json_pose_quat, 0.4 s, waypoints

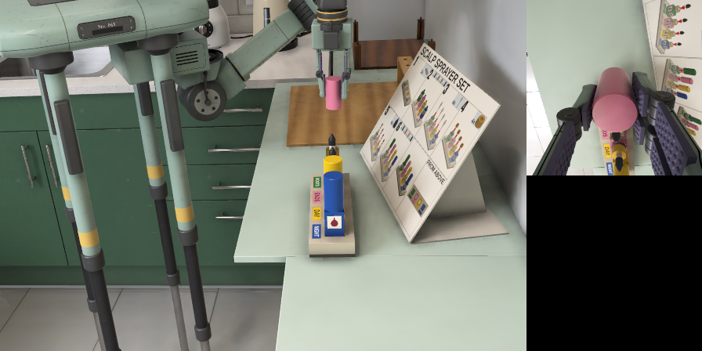R 417 -362 1108, 0 1 -100, 83 -55 0, 34. Base. Camera -245 -1577 1585, 33 83 -44, 91 -40 -7
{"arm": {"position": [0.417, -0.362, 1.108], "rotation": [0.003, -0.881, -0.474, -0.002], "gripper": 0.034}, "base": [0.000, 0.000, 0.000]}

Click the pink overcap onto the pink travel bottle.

{"arm": {"position": [0.338, -0.498, 1.130], "rotation": [0.000, -0.881, -0.474, -0.001], "gripper": 0.000}}
